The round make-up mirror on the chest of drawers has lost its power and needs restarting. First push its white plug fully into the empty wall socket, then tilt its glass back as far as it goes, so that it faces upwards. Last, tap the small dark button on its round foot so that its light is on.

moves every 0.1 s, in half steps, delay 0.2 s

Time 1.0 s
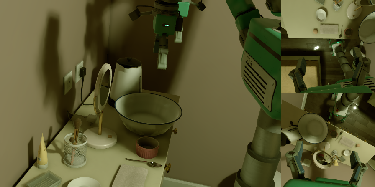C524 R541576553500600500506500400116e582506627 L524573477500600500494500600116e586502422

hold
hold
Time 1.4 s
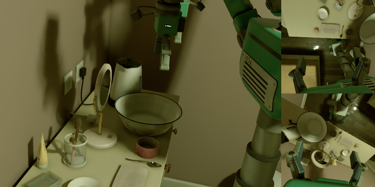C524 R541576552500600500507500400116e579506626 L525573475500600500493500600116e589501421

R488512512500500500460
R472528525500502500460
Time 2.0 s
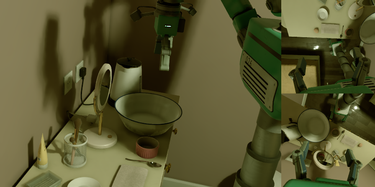C524 R531585559501600500506500400075e575511630 L524573475500600500493500600116e588501422

R440560553500504500500
R440560553500504500500
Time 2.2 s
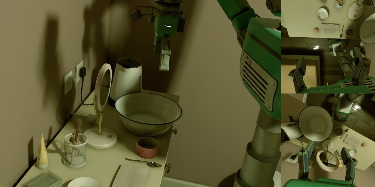C524 R526589563501600500506500400070e573513631 L524573475500600500493500600116e588501422

R440556551500504500500
R438558551
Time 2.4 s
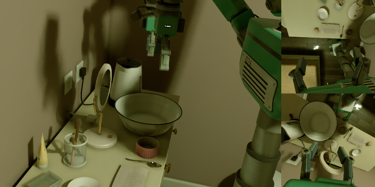C524 R520596569502600500504499400058e570518633 L524573476500600500493500600116e589501422

R438560551500504500500e465548510
R440560551500504500500
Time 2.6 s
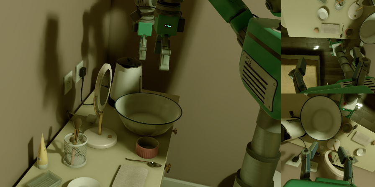C524 R513603575502600499503499400058e567521635 L524573476500600500493500600116e589501422

R440560549500504500500
R439560547500504500500
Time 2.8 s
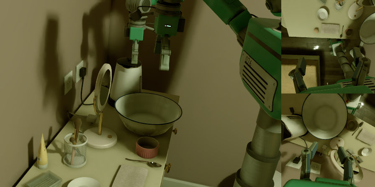C524 R506610581503600499501499400058e564526636 L524573476500600500493500600116e589501422

R440562543500504500500
R440564539500504500500e461556488
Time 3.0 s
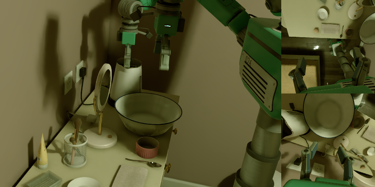C524 R497619588504600499500499400058e559533636 L524573476500600500493500600116e589501422

R441568533500504500500e456562481
R441574522502504500500e454564471
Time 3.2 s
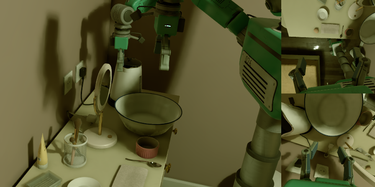C524 R492624591504600498499499400058e557536636 L524573476500600500493500600116e589501421

R446578503504502501500e450564456
R453580484506502501500
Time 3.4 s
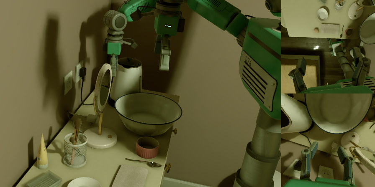C524 R486632595505600498497499400058e553542635 L524573476500600500493500600116e589501421

R458578471506500501500
R466570465507498503500
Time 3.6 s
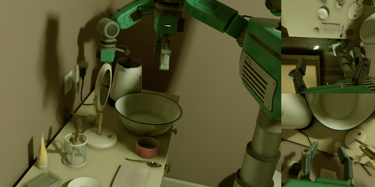C524 R480641595505600500496500400058e548549631 L524573476500600500493500600116e589501421

R474560466505496503500
R477548472505498503500
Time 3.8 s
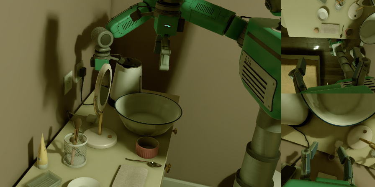C524 R475650593506600502497503400058e543555624 L524573476500600500493500600116e589501421

R482536479504498501500
R487526484
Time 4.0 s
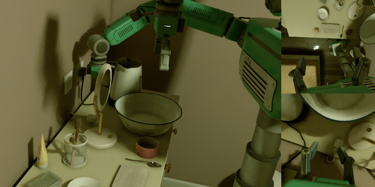C524 R472656589505600504498504400058e539560618 L524573475500600500493500600116e589501421

R496514489
hold
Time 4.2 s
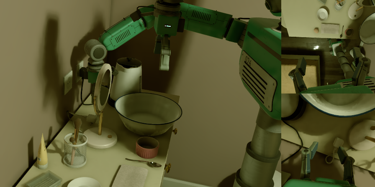C524 R470660588505600506498506400058e537565614 L524573476500600500493500600116e589501421

hold
hold
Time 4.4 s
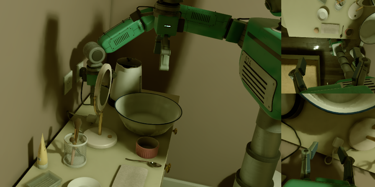C524 R469662587505600506498506400058e537567612 L524573476500600500493500600116e589501421

hold
hold
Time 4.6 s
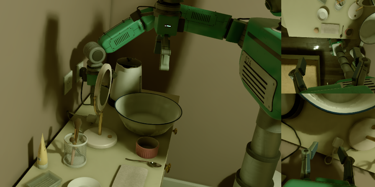C524 R469662587505600506498506400058e537567612 L524573476500600500493500600116e589501421

R504494497
R504492497
R504492497
hold
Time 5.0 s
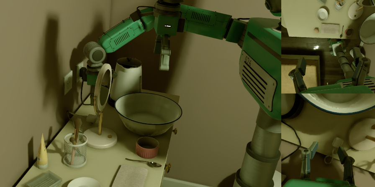C524 R469662587505600506498506400058e537567612 L524573476500600500493500600116e589501421

hold
R503506493500502502500
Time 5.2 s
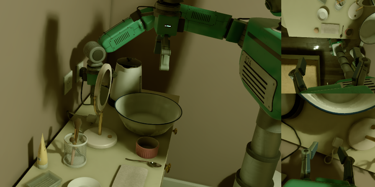C524 R470661586505600506498506400058e537566612 L524573476500600500493500600116e589501421

R500516486498506502500e494530491
R499526480496506501500e495536485
R496532478496506501500e492542477
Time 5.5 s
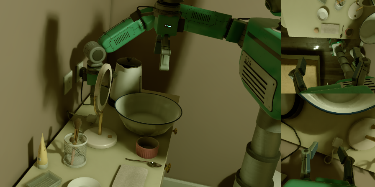C524 R469662586504600506498506400058e537566612 L524573476500600500493500600116e589501421

R496534474498508500500
R498534474500510500500
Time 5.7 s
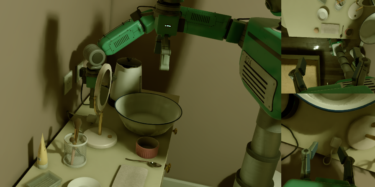C524 R469665584504600504495504400058e536570611 L525573476500600500493500600116e589501421

R500534478502510500500
R499528482504510501500
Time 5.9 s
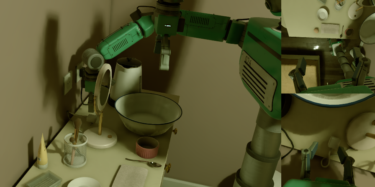C524 R468669582504600503493504400058e535573608 L524572476500600500493500600116e589501421

R500524488504508501500
R503522491502506500500
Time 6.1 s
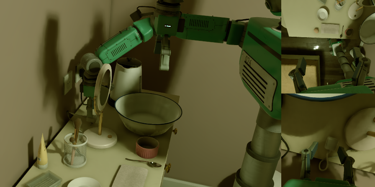C524 R468673579505600504489504401058e535577605 L524573476500600500493500600116e589501421

R503516495
R504510497500502500500
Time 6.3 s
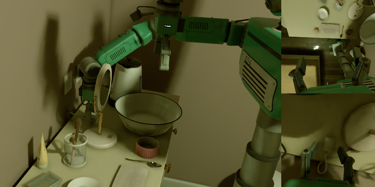C524 R467677578505600505485506401058e534581601 L524573475500600500493500600116e589501421

R502502498
hold
